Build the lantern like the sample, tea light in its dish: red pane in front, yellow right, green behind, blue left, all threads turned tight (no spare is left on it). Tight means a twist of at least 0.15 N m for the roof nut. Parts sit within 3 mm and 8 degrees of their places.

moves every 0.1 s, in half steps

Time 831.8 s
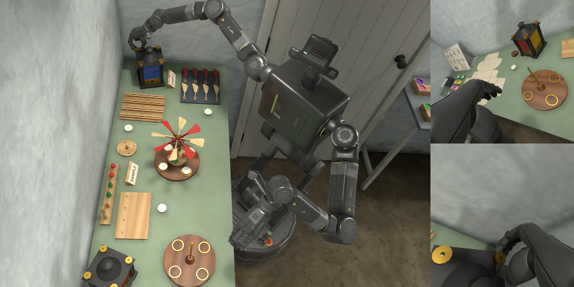C555 R440834621500600500402500519014t509532623i524561625m507562624r490541557l478541552e533753599 L560806372500600500574500567096t515512623i521394624m504394625r487393622l472396602e642801374

R502494499500538500500t513529488i497488496r500501499l500501499e476460474
R501494497500534500500t514528488r500502499
R498494496500528500500t514526489m501488494
R498494496501520502500t515525490
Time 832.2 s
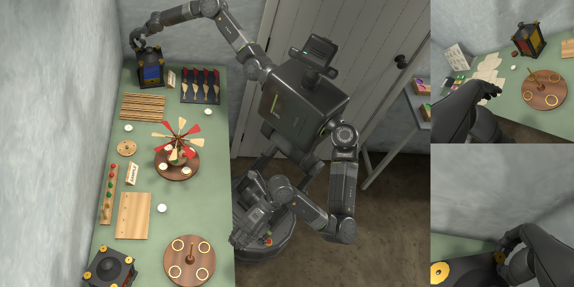C555 R440834621500600500410500543012t508533623i525561625m505560624r490543556l478542551e528746595 L560806373500600500574500567096t515512623i521394624m504394625r487393622l472396602e642801374

R500494496501516502500m500489495
R500494496500516500500t516524491i497488496m499490495
R500494496500516500500t517523492
R500496496500514500500t518522492i497489496
